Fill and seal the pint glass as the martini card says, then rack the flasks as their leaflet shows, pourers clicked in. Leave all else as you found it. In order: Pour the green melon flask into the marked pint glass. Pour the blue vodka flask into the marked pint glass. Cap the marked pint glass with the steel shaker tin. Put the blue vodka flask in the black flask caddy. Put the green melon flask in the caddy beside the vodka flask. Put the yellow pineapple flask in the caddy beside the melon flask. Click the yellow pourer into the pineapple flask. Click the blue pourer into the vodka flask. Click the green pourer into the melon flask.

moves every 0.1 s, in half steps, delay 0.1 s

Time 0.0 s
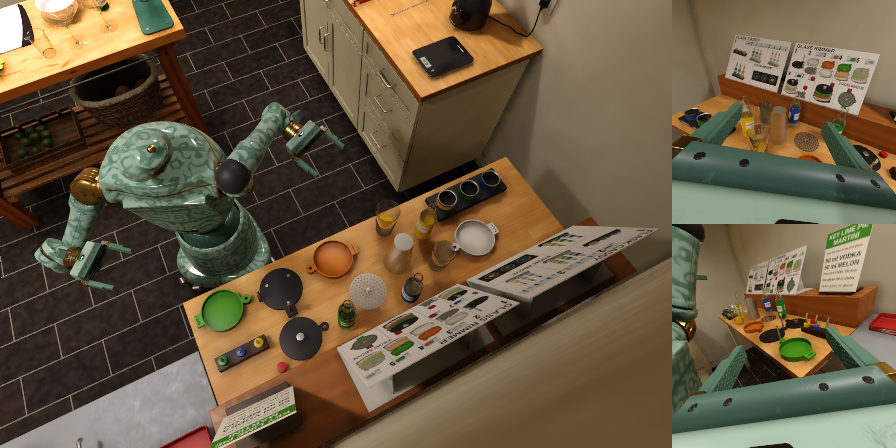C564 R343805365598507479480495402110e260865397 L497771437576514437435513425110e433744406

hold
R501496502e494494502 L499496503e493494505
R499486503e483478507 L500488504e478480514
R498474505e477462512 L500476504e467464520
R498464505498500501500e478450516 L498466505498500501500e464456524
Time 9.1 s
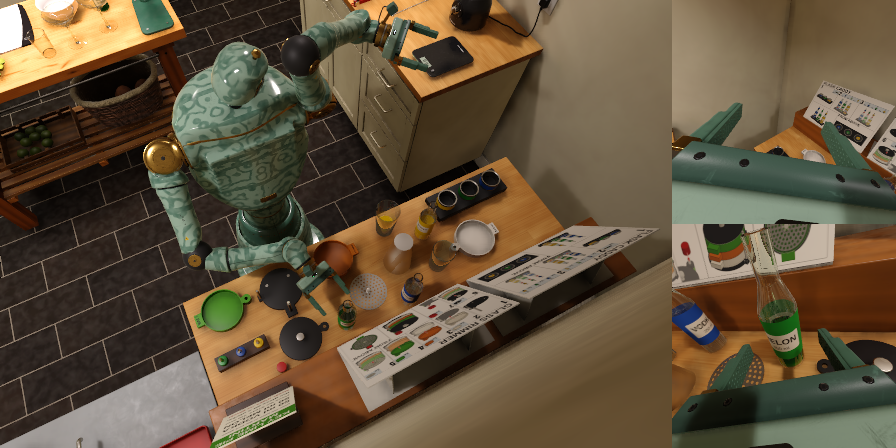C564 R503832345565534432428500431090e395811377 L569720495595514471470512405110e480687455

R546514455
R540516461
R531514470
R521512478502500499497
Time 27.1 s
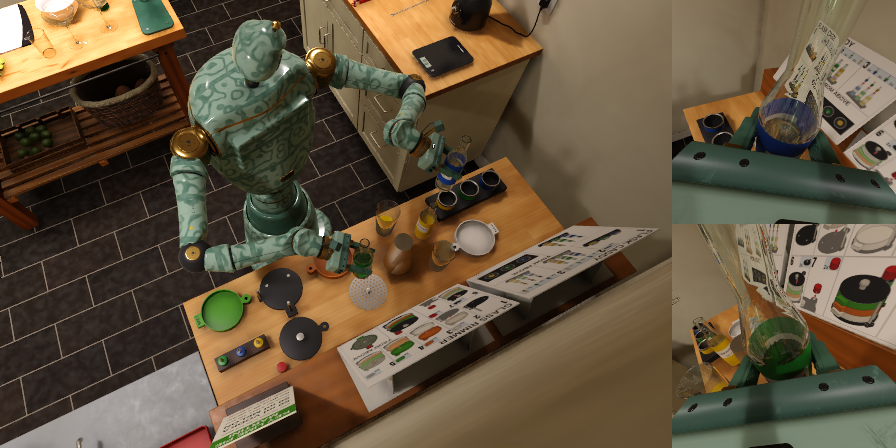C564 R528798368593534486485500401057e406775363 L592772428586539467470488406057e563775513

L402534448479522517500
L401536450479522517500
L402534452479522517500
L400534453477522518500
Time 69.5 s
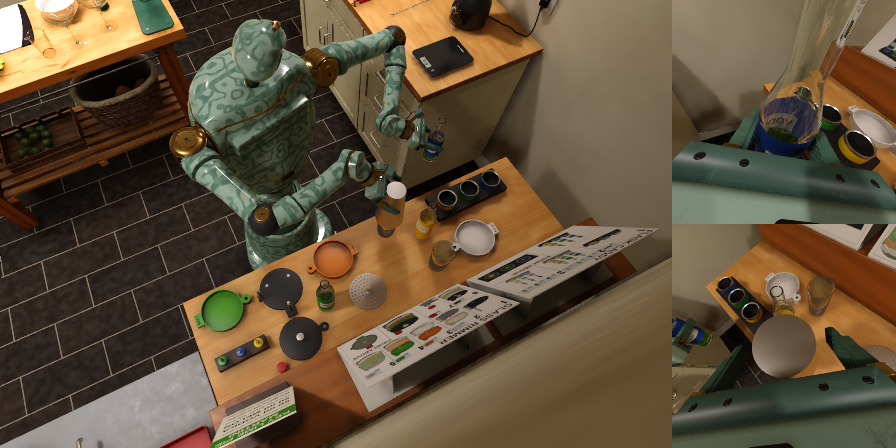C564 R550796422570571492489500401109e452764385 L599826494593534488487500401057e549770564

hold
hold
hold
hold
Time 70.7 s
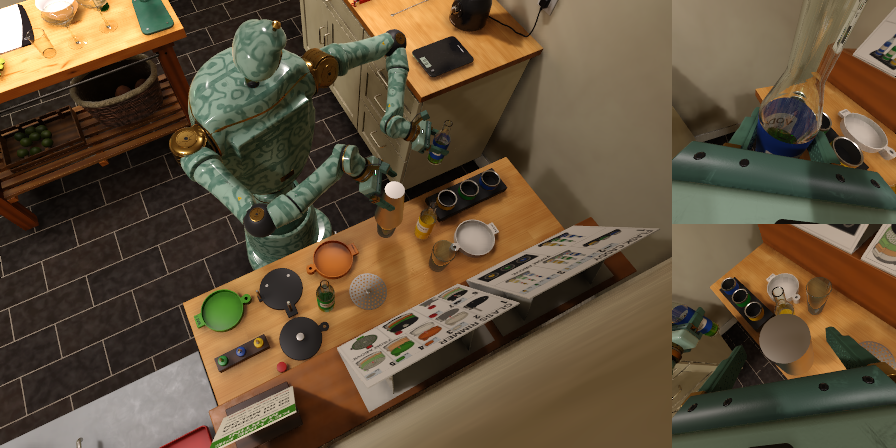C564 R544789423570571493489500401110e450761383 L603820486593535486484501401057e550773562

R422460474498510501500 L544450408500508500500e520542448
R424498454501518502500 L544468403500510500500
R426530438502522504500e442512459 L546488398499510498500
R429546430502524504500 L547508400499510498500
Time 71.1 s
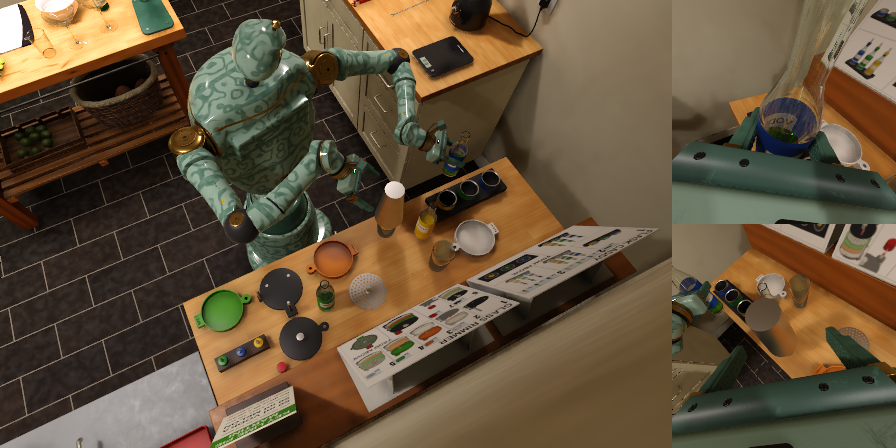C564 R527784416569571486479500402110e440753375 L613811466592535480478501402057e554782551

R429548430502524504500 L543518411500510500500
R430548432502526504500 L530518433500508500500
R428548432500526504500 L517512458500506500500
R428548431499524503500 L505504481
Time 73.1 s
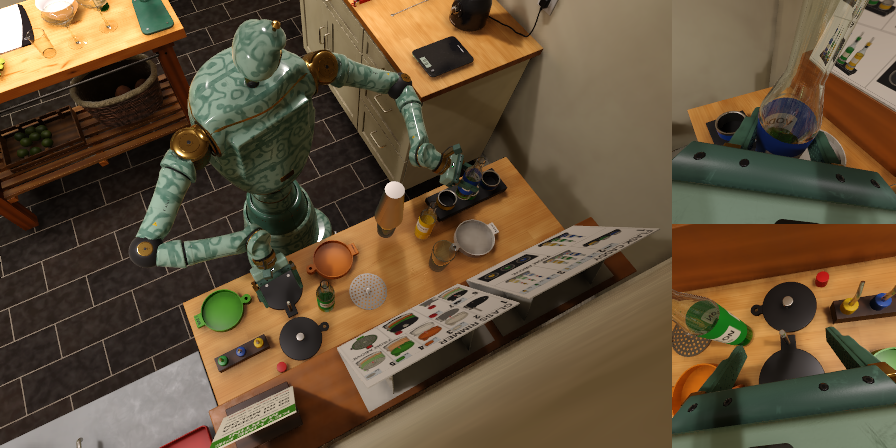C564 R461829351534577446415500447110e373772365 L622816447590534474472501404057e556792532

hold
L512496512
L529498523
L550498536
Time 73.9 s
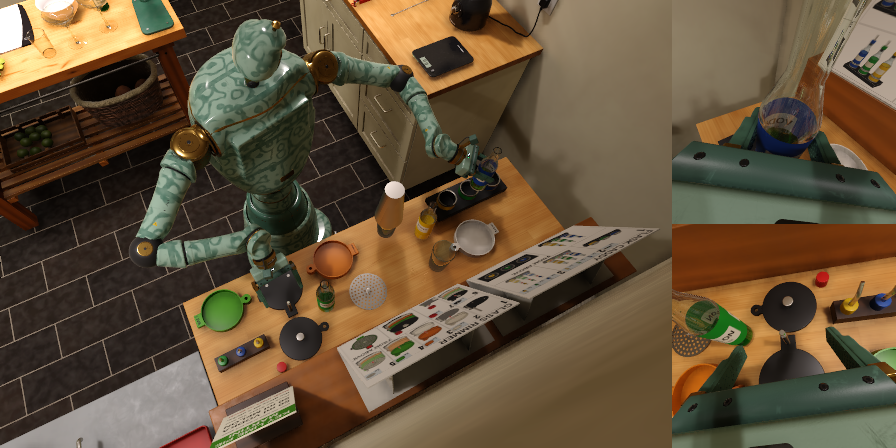C564 R461829351534576446415500447110e373772365 L638816457590534474472500404057e557788536

L563498547500500500500
L544510533
L524524520
L508528508
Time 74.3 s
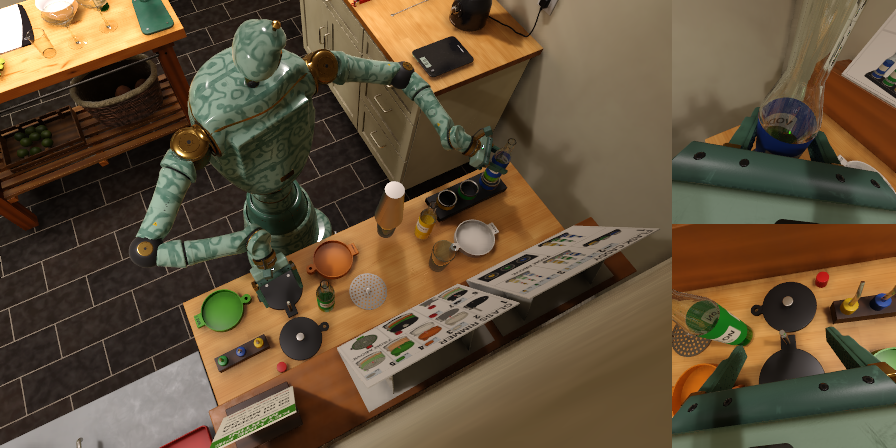C564 R461829351534576446415500447110e373772365 L650818466590534473472500404057e558785537

L499526503
L496524502
L498516501
L498508501
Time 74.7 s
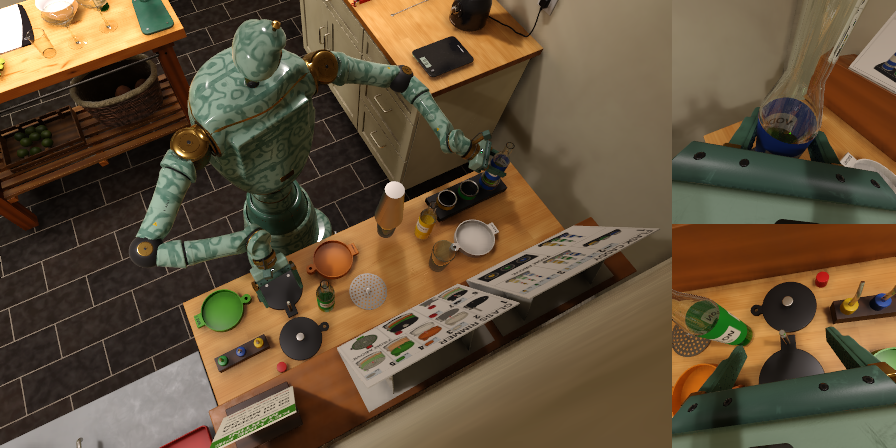C564 R461829351534577446415500447110e373772365 L651824466590534474472500404057e557788536

hold
hold
hold
L498504501
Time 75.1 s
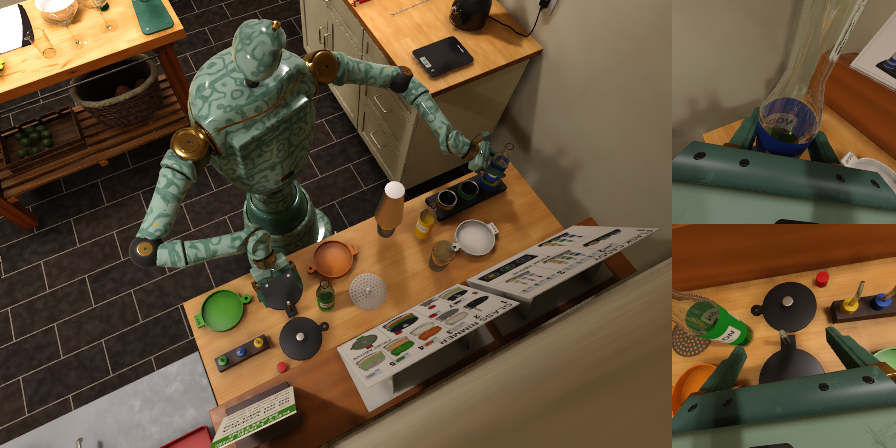C564 R461829351534576446415500447110e373772365 L651825466590534474472500404057e557789536

L498510501
L497518499
L498522501
L498520501
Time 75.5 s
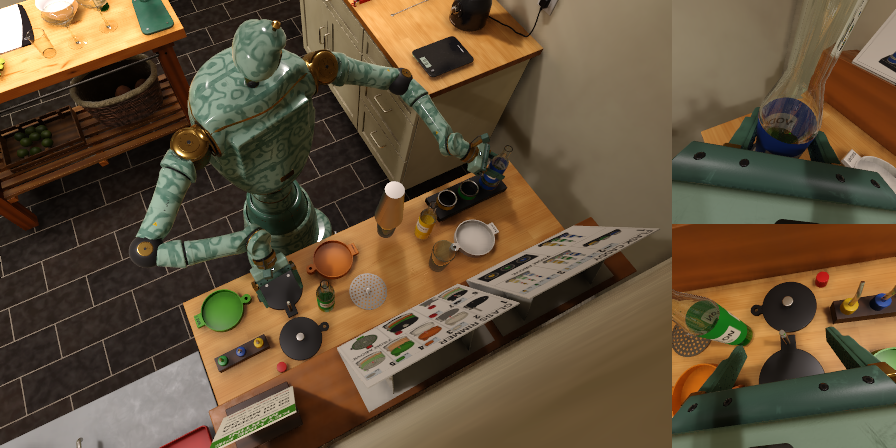C564 R461829351534577446415500447110e373772365 L651828466590534474472500404057e557790535

L498514501
hold
L497512499501500502527
hold
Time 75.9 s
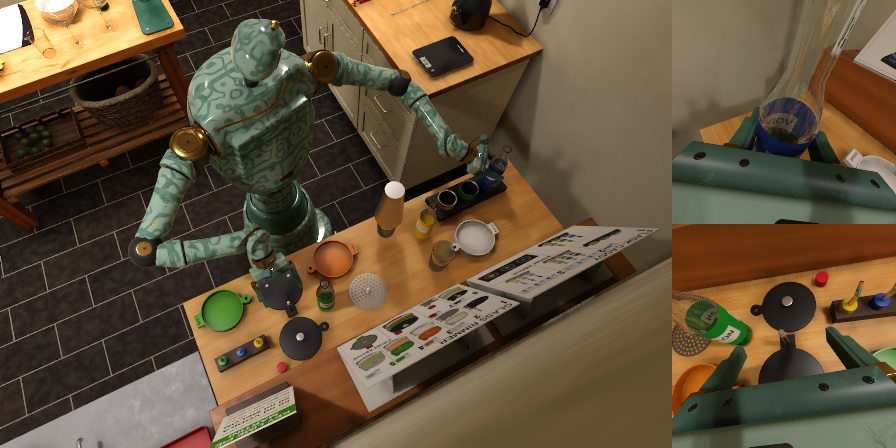C564 R461829351534576445415500447110e373772365 L651830466591533474472499404057e556791534

L497512499
hold
hold
hold
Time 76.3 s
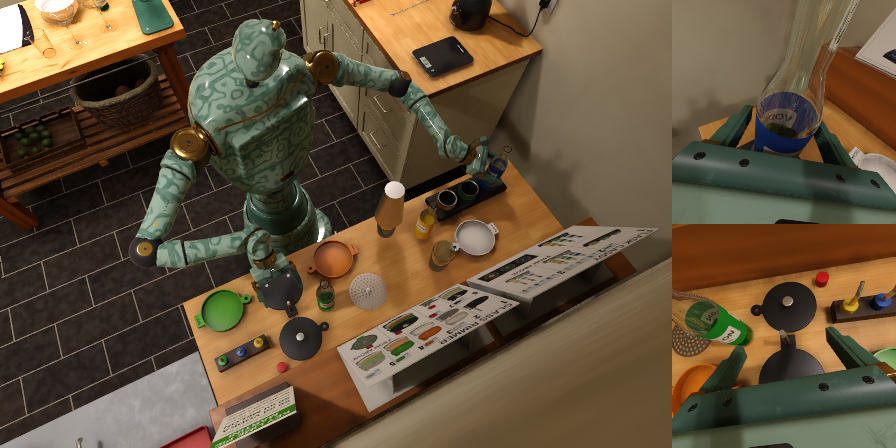C564 R461829351534576446415500447110e373772365 L651831466590534474472499404084e556792534

hold
hold
L485490506
L467482509
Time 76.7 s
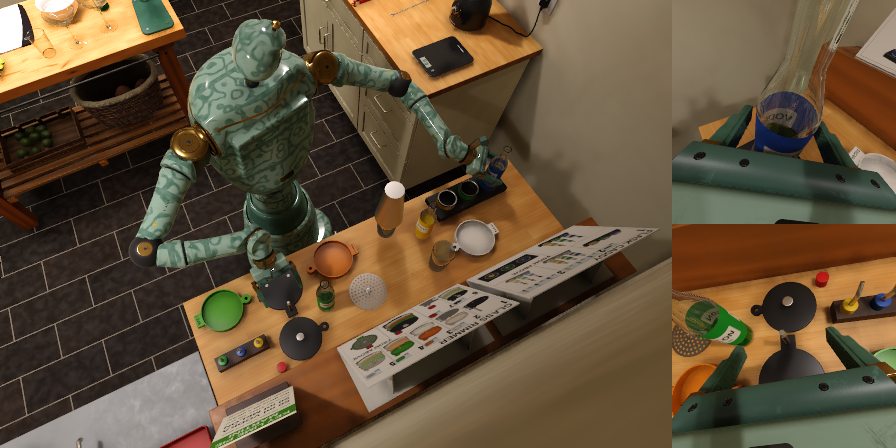C564 R461829351534577446415500447110e373772365 L650831466590534474472499404084e556792534

L442470516500502500500
L422456515503504501500
L412448496503512503500
L411448470506520504500
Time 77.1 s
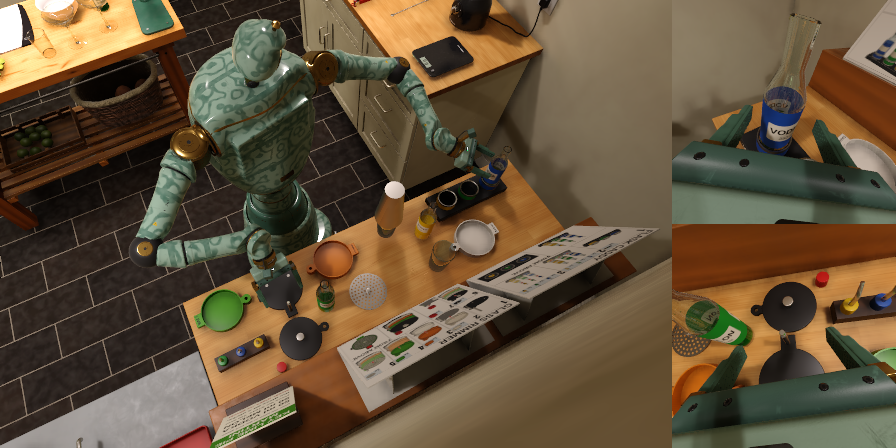C564 R461829351534576446415500447110e373772365 L637823469590534472470500405084e555787545

L417450448509528507500
L420450434510534509500
L420448429509536507500
L420448429511536506500
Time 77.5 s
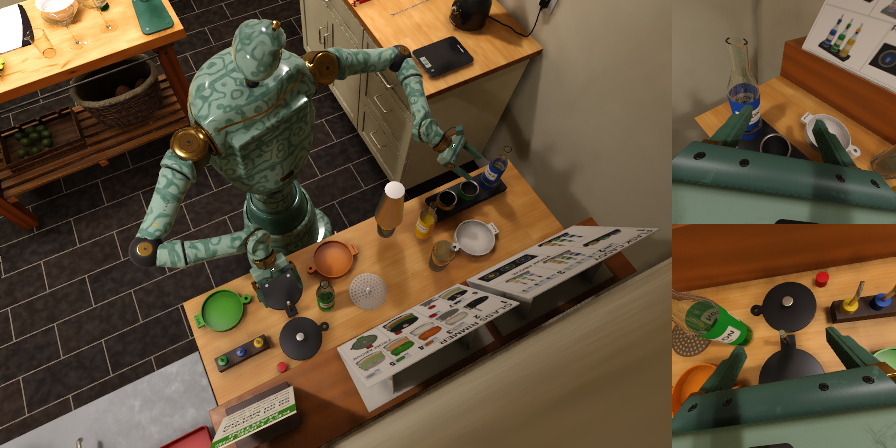C564 R461829351534576446415500447110e373772365 L619812457580540456450504414084e555779551

L420448429512536508500
L420450429510536509500
L420450429510536509500
L419448430510538509500
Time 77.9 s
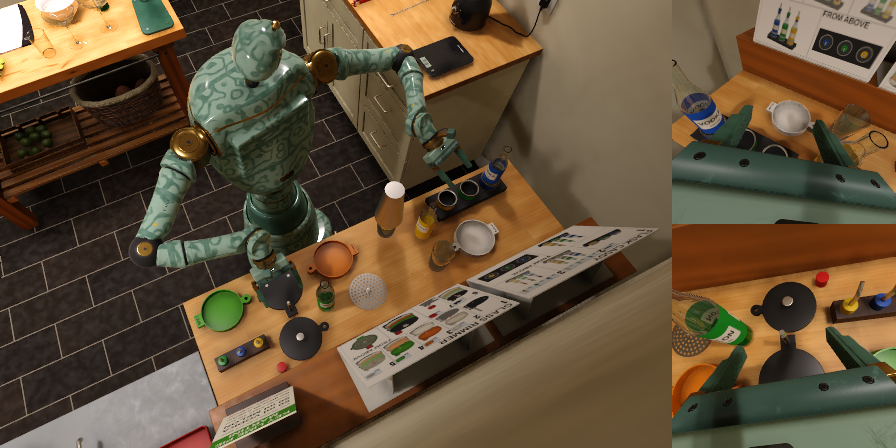C564 R461829351534576445415500447110e373772365 L602801442564548440429508430084e557776548

L419448432509538507500
L418448433509536507500e519486451
L417448431512536508500
L417450431512536508500
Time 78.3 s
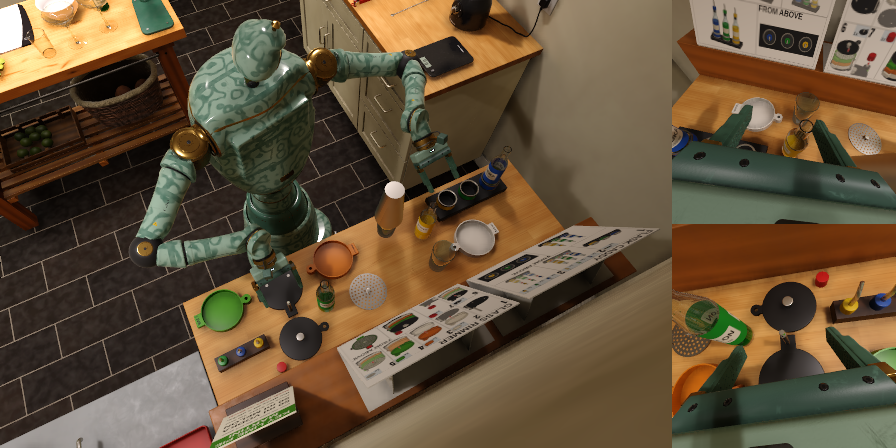C564 R461829351534576445415500447110e373772365 L586792429546555431414508449084e561774539

L418458433509534507500
L414466434507530506500
L409478434507528506500
L408490435507526506500
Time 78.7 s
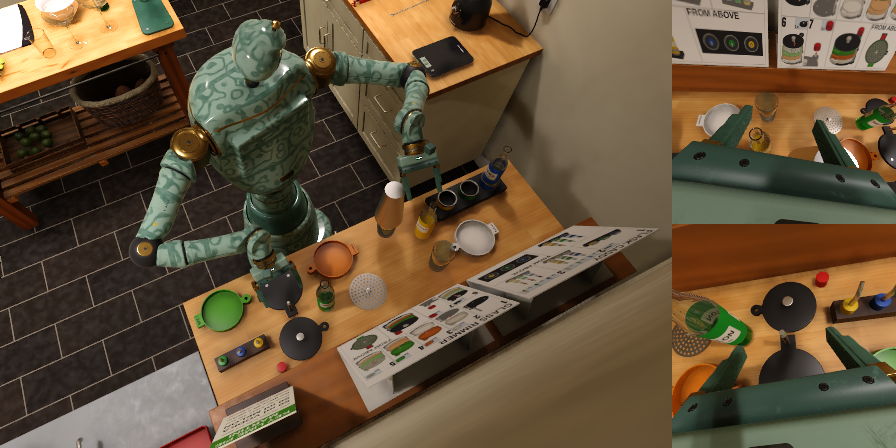C564 R461829351534576445415500447110e373772365 L565782412523563426403506476084e564772523

L410502436506520504500
L409512438505516502500
L410522440503512503500
L409528443502512504500
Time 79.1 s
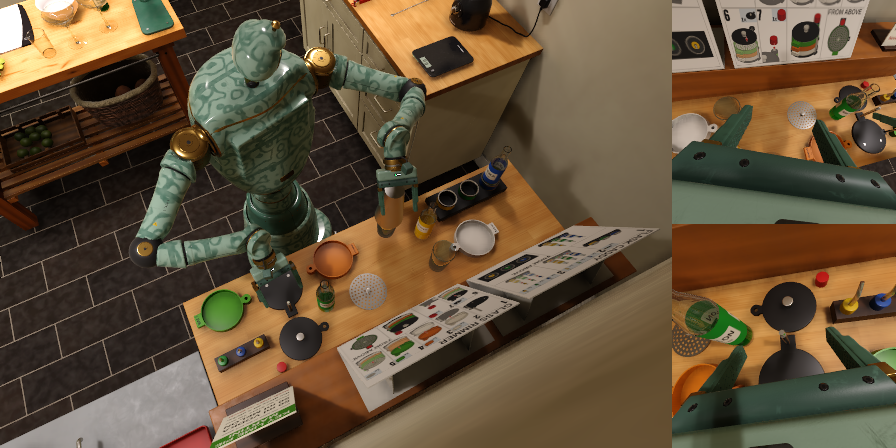C564 R461829351534576445415500447110e373772365 L547783400511567427401505489084e563772505

L409530443502512504500
L411530444503510501500
L409530443503510501500
L411530442501510502500
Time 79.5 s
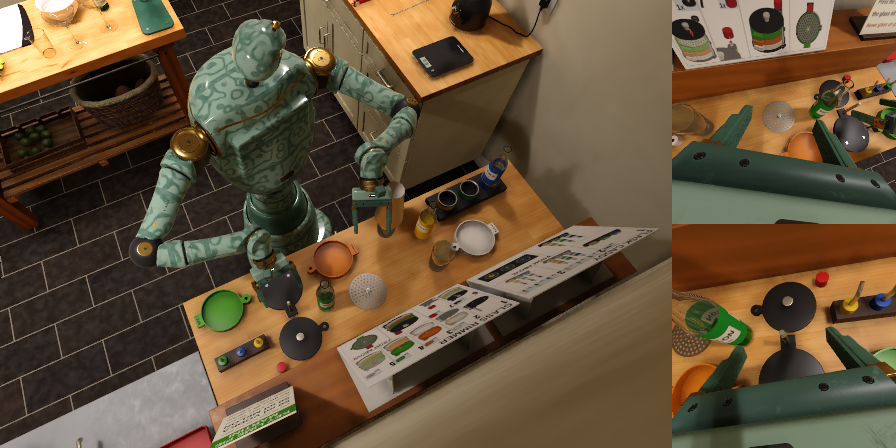C564 R461829351534577445415500447110e373772365 L527789387504569428400503498084e557775488

L411532442501510502500
L411532442503510503500
L411530444503510503500
L417526448501510502500
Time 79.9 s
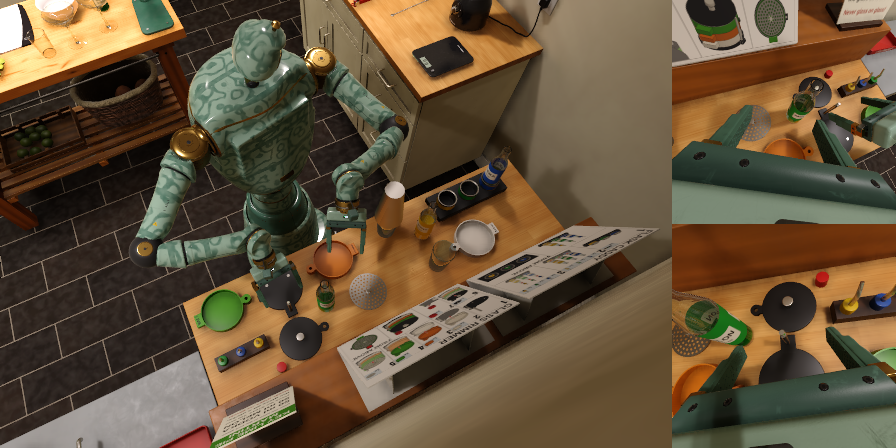C564 R461829351534577445415500447110e373772365 L505797372496571430400501506084e547778472

L438520461501508502500
L461512475
L483506490
Le495510498
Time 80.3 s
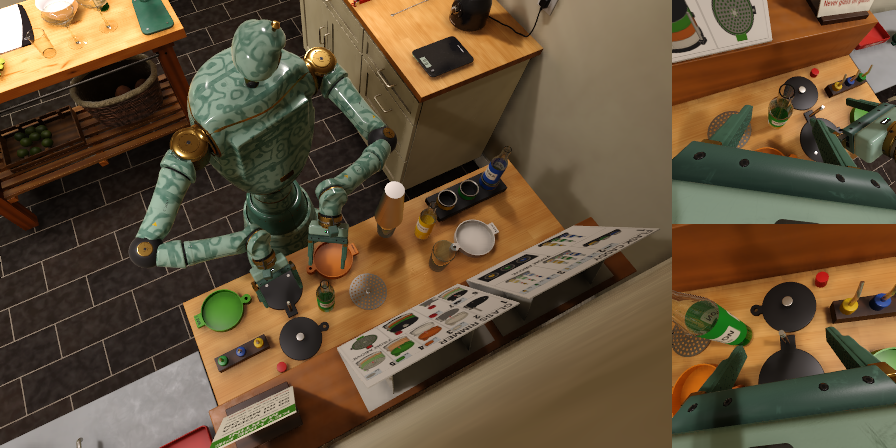C564 R461829351534576446415500447110e373772365 L493802365492572431401500511084e537779462

L500498500
L500498500
hold
hold
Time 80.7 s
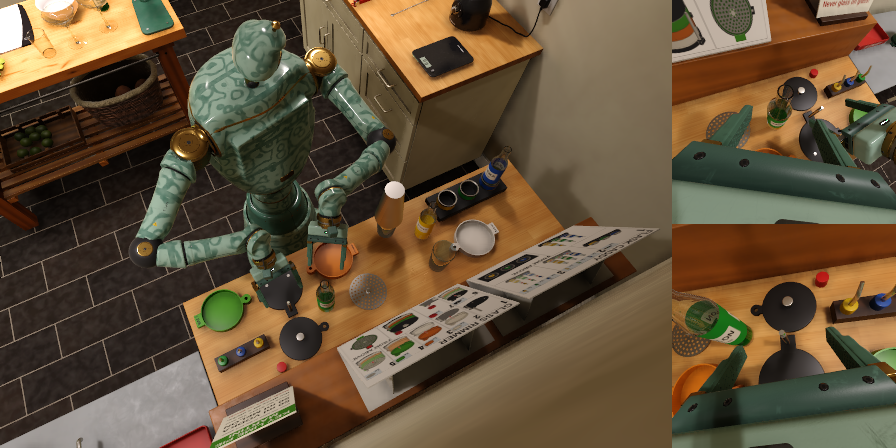C564 R461829351534576446415500447110e373772365 L493802365492572431401500511084e536780462

L503500501
hold
L501500502
hold
hold
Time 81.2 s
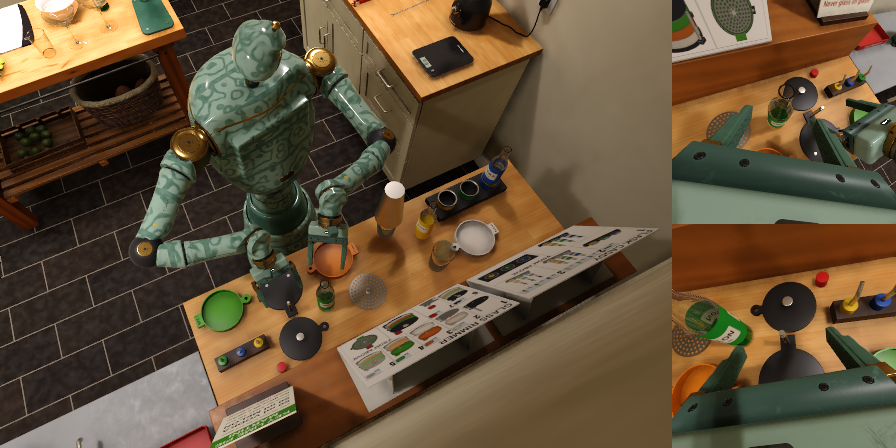C564 R461829351534576446415500447110e373772365 L493802365492572431401500511084e537780462

hold
L499508492500502500494
L496520480500502500482
L493536462
L492548449498500501495
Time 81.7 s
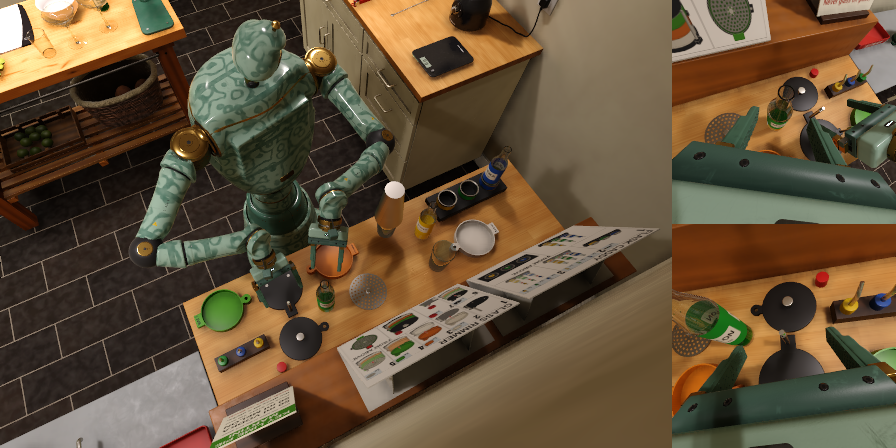C564 R461829351534576445415500447110e373772365 L493804363492572431401500512066e535781461

L492548449
L493542457
L495536463
L496532465
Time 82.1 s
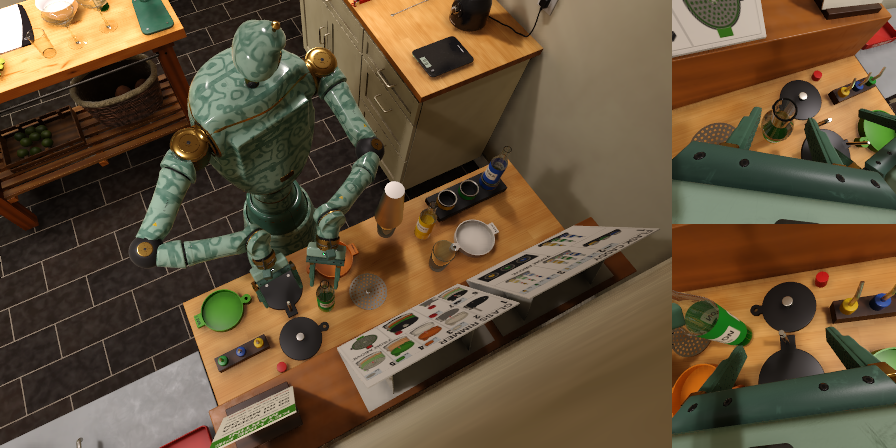C564 R461829351534577446415500447110e373772365 L491814352491572431401500512061e526784456

L497526471
L498522479
L498510490
hold
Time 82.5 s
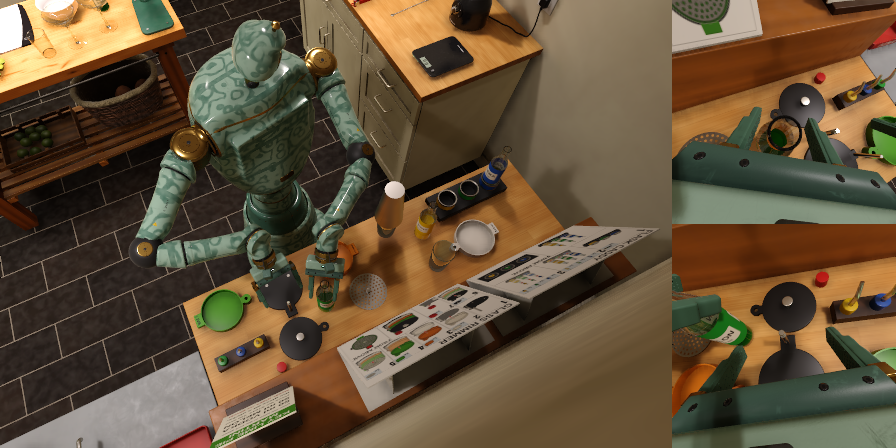C564 R461829351534576446415500447110e373772365 L491821345492571431401500512061e520785452

hold
hold
L501500502500500500460
L501500502500500500460
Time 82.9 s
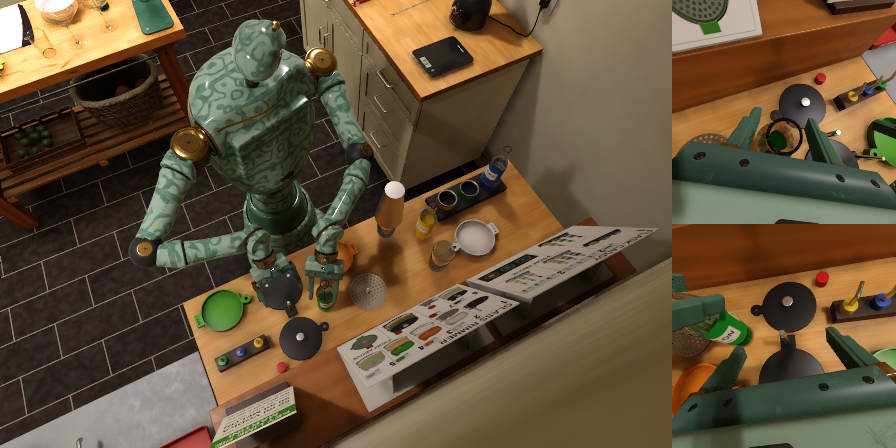C564 R461829351534576446415500447110e373772365 L491821345492571430401500512061e519785452

L500500500500500500460
L498500501500500500468
L499502503
L499494503
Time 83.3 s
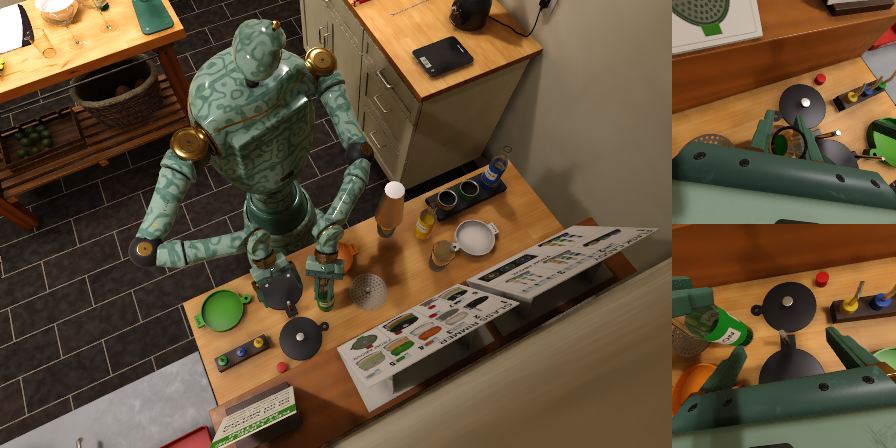C564 R461829351534576445415500447110e373772365 L491821345492571430401500512028e519785452

L500482500
L500460500
L498446501
L499452503
